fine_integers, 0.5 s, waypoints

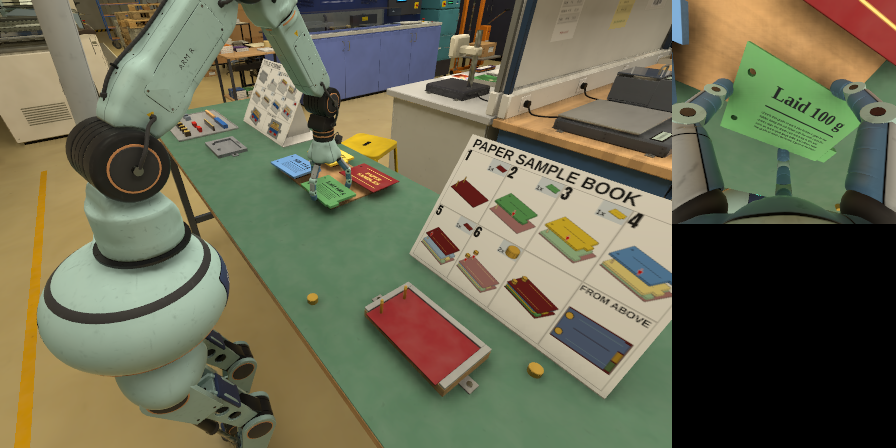R 448 185 38, 0 1 -100, 8 -100 -1, 118, tips 0 -68 148, 57 31 147, -59 33 147. Base. Camera 66 -624 527, 37 73 -58, 88 -47 -2
44753,18498,3784,-31283,-1269,-52,11753,0,-6833,14752,5674,3144,14707,-5859,3269,14689,0,0,0

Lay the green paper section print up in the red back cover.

44754,18490,5923,-31273,-1415,-56,10253,0,-6058,14829,4449,2549,14833,-4517,2584,14836,-44,0,0
